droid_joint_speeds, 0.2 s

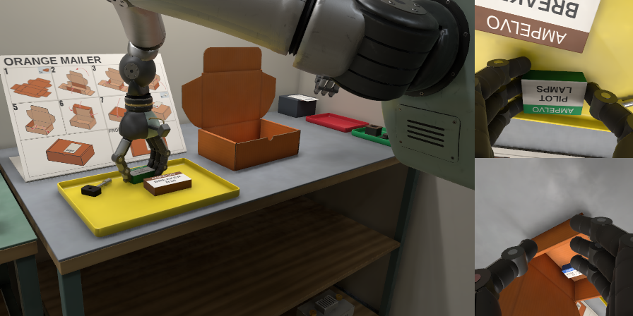R joints 125 36 -115 99 -71 22 -5, 585 -179 193, 16 13 -98, -92 37 -10, 32, tips 0 -26 145, 23 24 147, 0 24 147, -23 24 147. L joints 113 46 -130 87 -68 17 52, 570 378 26, -1 1 -100, -24 97 1, 55, tips 0 37 145, 23 -30 146, 0 -36 147, -23 -35 147. Torso joints 680. Base. Camera -260 649 367, 79 -51 -33, -53 -85 5

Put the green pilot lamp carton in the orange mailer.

[0.00, 0.00, 0.00, 0.00, 0.00, 0.00, 0.00, 0.75, 0.000, 0.000, 0.000, 0.000, 0.000, 0.000, 0.000, 0.000, 0.000, 0.000, 0.000, 0.000, 0.08, 0.00, 0.02, 0.02, -0.08, 0.04, 0.00, 0.68, 0.000, 0.000, 0.000, 0.000, 0.000, 0.000, 0.000, 0.000, 0.000, 0.000, 0.000, 0.000, 0.001, 0.000, 0.000, 0.00]
